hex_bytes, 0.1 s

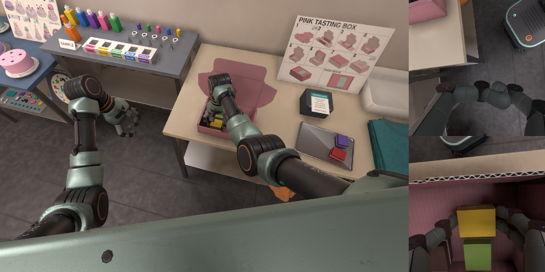R 55 719 468, 1 100 -7, -96 3 29, 53, tips 0 -36 146, 12 34 147, -12 34 147. L -257 606 387, 34 94 9, -41 23 -88, 5, tips 0 30 138, 12 22 98, -12 -6 141. Base. Camera 747, 0 87 49, 100 0 0

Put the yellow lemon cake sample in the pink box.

800800800800800800852800800800800800800800817800800800800800800800F73800800800800800800800800800800800800
